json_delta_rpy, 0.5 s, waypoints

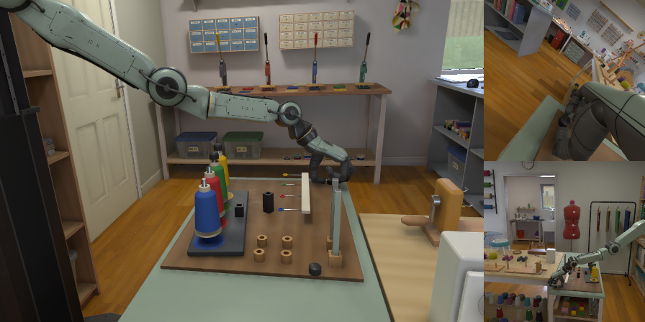R 798 325 868, 5 1 -100, 99 16 5, 18, tips 22 30 129, 23 82 131, 8 52 89, -13 48 79. Camera 846 -699 1282, -30 90 -31, 95 30 -4

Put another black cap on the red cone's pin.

{"arm": {"position": {"x": 0.0, "y": -0.6, "z": -1.0}, "rotation": {"roll": 0.0, "pitch": -0.1, "yaw": 0.0}, "grip": 0.09, "thumb": {"thumb_x": 0.1, "thumb_y": 4.6, "thumb_z": -0.1}, "index": {"index_x": 0.5, "index_y": -4.5, "index_z": 0.0}, "middle": {"middle_x": 0.0, "middle_y": -0.1, "middle_z": -0.8}, "ring": {"ring_x": 0.0, "ring_y": 0.0, "ring_z": 0.1}}}
